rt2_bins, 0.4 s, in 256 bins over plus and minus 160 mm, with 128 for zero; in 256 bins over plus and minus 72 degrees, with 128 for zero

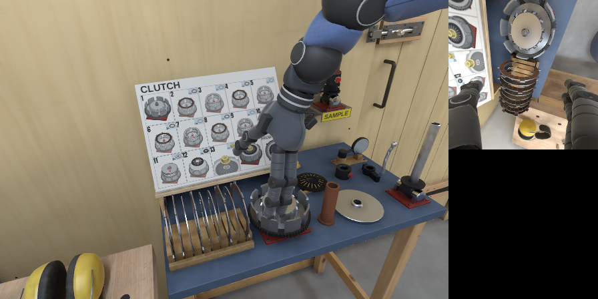R 824 5 211, 24 27 -93, -97 5 -24, 152, tips 0 -92 177, 15 91 178, -15 91 178. Base. Camera 438 233 535, 80 -33 -50, -41 -91 -6

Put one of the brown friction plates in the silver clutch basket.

0 153 136 89 148 138 132 0 128 128 128 128 128 128 128 128 128 128 128 128
